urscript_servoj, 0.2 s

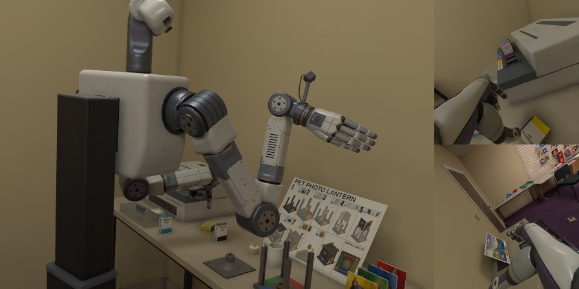R joints 28 13 17 141 120 105 -94, 367 -523 524, 66 -66 -36, -71 -71 0, 96, tips 15 -12 123, 21 106 124, 4 106 125, -13 107 122, -28 104 102. L joints 25 -1 -29 77 -39 -102 108, 589 186 121, 28 14 -95, -9 -98 -18, 44, tips 15 -6 124, 15 -87 125, 6 -43 74, -10 -41 66, -22 -39 59. Torso joints 850. Base. Camera -704 -888 632, 78 61 -15, 63 -78 7
servoj([0.4850, 0.2301, 0.3009, 2.4615, 2.0976, 1.8389, -1.6359]) # right
rq_move(0) # right
set_thumb([0.015, -0.012, 0.123]) # right
set_index([0.021, 0.106, 0.124]) # right
set_middle([0.004, 0.106, 0.125]) # right
set_ring([-0.013, 0.107, 0.122]) # right
set_little([-0.028, 0.104, 0.102]) # right
servoj([0.4346, -0.0221, -0.5023, 1.3465, -0.6888, -1.7717, 1.8772]) # left
rq_move(138) # left
set_thumb([0.015, -0.006, 0.124]) # left
set_index([0.015, -0.087, 0.125]) # left
set_middle([0.006, -0.043, 0.074]) # left
set_ring([-0.010, -0.041, 0.066]) # left
set_little([-0.022, -0.039, 0.059]) # left
set_torso([0.850])
set_base([0.000, 0.000, 0.0000])

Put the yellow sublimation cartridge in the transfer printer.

servoj([0.4839, 0.2299, 0.3016, 2.4623, 2.0984, 1.8384, -1.6354]) # right
servoj([0.4080, -0.0325, -0.5585, 1.3263, -0.6768, -1.7768, 2.1402]) # left
rq_move(137) # left
set_middle([0.006, -0.044, 0.074]) # left
